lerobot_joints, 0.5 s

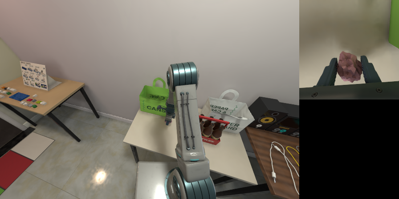R joints -10 40 -11 119 19 23 90, 496 6 800, 0 0 -100, 96 -28 0, 43. Torso joints 512. Base. Head 1 44. Camera 6 151 1527, 72 1 -69, 2 -100 0
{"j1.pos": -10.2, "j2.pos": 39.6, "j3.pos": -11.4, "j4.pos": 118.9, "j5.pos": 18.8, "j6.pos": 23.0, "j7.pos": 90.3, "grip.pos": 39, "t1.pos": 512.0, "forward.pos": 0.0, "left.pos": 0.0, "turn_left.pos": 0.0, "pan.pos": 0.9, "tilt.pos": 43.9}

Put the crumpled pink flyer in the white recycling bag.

{"j1.pos": 0.5, "j2.pos": 30.8, "j3.pos": -14.9, "j4.pos": 115.5, "j5.pos": 12.9, "j6.pos": 35.3, "j7.pos": 82.4, "grip.pos": 33, "t1.pos": 511.8, "forward.pos": 0.0, "left.pos": 0.0, "turn_left.pos": 0.0, "pan.pos": 0.9, "tilt.pos": 43.9}
